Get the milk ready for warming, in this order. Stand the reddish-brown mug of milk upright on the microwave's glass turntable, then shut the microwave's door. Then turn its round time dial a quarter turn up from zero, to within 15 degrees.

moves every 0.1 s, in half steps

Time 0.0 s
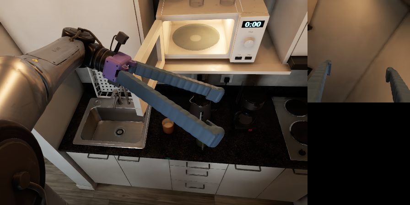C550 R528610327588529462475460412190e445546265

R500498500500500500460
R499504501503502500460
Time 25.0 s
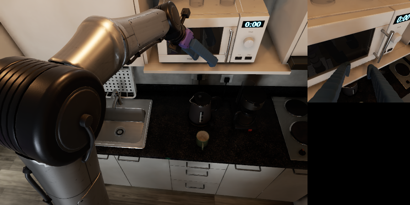C550 R539656441543575551577500436060e456550292

hold
hold
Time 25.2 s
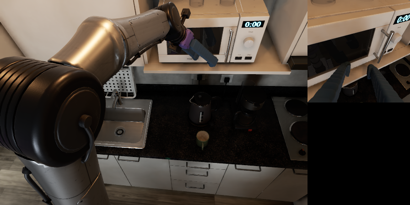C550 R539656441543575551577500436061e456550291

R500494497501502499500
R506492480504500496500
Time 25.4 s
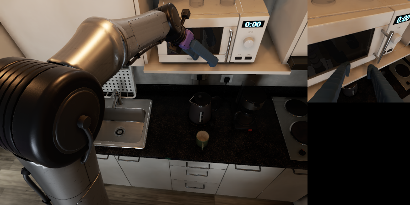C550 R540656441543574552577499436062e456549290

R518490462510496490500
R534488452515490487500
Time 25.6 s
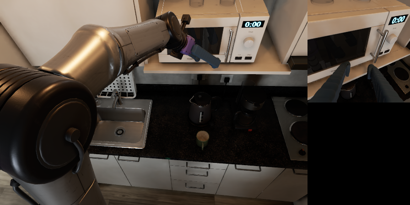C550 R541655438545571554578499437062e454548285

R546486456521486484500
R555486464525488486500
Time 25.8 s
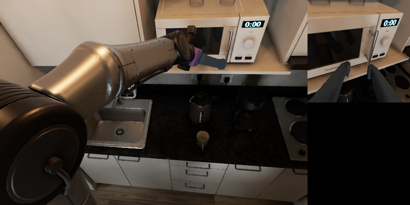C550 R548654432545561565582500443062e453547278

R559484469528490486500
R559482471530488487500
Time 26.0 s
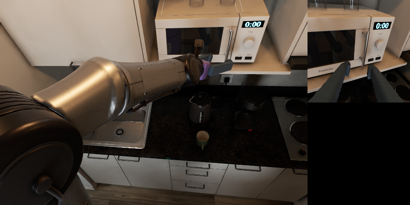C550 R553653429545551573585502447062e452547275

R562478474527486487500
R568476477525488486500
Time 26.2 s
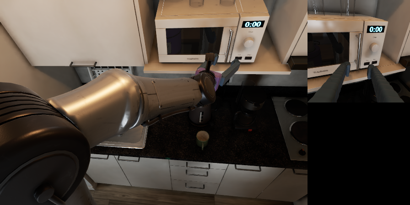C550 R560651426542542581588503453062e455547275

R565476483524486484500
R561474487521484484500
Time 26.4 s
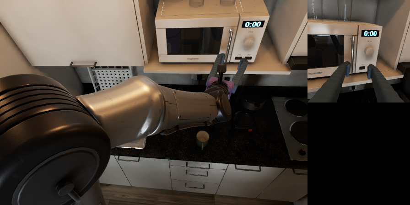C550 R566649425538532586591503459062e460548277

R564474495523482486500
R567474507524478487500
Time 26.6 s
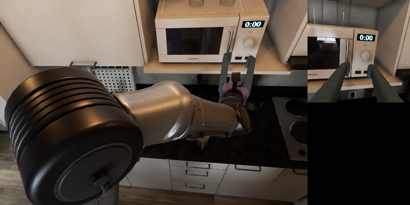C550 R573647424533524591594501466062e469549281

R565474522524476490500
R558474541524476493500
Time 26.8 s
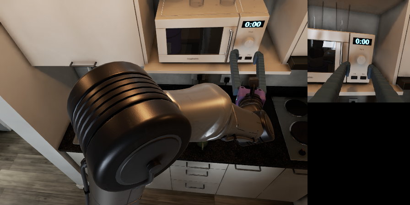C550 R580645427524516596597501476062e483553285

R541476552521480493500
R527484558517486494500
